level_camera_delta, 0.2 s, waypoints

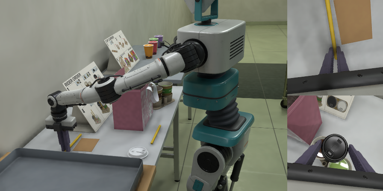R 40 609 1877, -58 82 -2, -4 0 100, 85. L -395 761 1332, 1 100 6, 97 0 -24, 10. Base. Camera 775, -2 36 93, 100 5 0

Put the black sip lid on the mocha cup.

R496525457500499499499 L499500500500500500498 B500500500
